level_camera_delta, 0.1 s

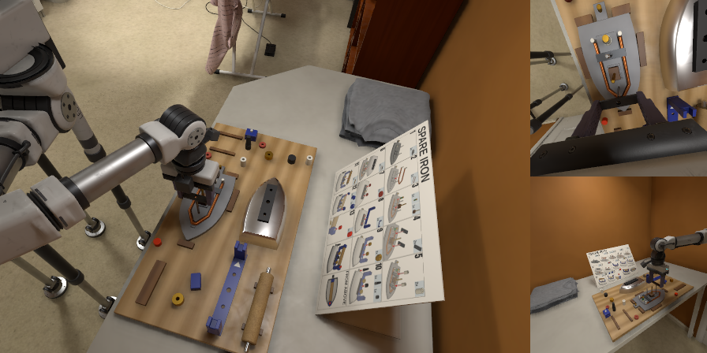R -117 637 408, 0 100 0, 97 0 -26, 61. Base. Camera 752, 6 80 60, 100 -7 0

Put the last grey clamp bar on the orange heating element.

R500503500500500500490 B500500500
